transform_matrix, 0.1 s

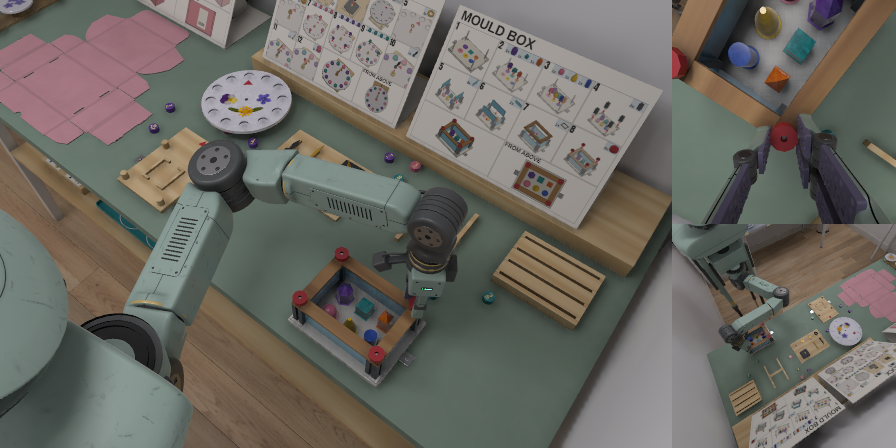R 612 -266 101, 0 0 -100, 91 42 0, 25. Base. Camera 133 -368 987, 51 28 -81, 48 -88 0
matrix: -0.418 0.908 0.000 0.612 0.908 0.418 0.000 -0.266 0.000 0.000 -1.000 0.101; gripper: 0.025
base: 0.000 0.000 0.000

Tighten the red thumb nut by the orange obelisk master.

matrix: -0.318 0.948 0.000 0.612 0.948 0.318 0.000 -0.266 0.000 0.000 -1.000 0.102; gripper: 0.035
